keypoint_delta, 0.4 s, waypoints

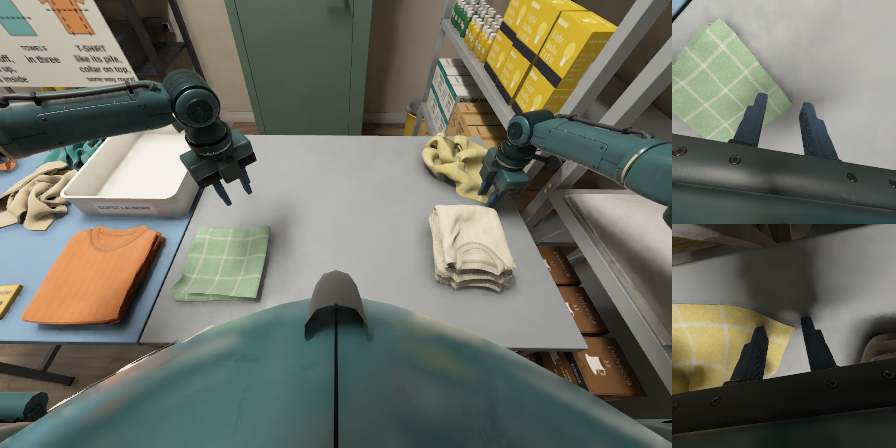R 385 515 477, 4 100 4, 5 4 -100, 37. L -204 407 390, 0 100 8, 77 -5 63, 36. Base. Head 0 53. Camera 1348, 0 79 61, 100 0 0

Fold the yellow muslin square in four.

R500502500500500495500500505 L500500500 B500500500
